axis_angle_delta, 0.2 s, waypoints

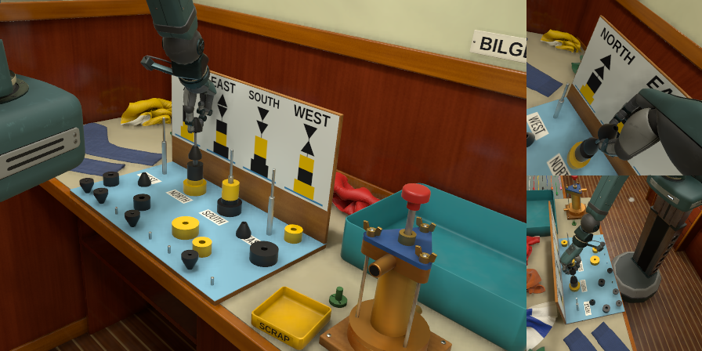R 713 125 1002, 1 12 -99, 100 0 1, 14, tips 15 27 124, 15 67 125, 7 44 65. Camera -267 -483 1400, 83 37 -41, 43 -90 6

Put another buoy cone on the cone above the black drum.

position: 0.0 0.0 -0.9; rotation: 0.09 0.68 -0.73 0.6; gripper: 0.0; thumb: 0.1 0.8 -0.1; index: 0.0 -0.7 -0.1; middle: 0.0 0.0 0.0
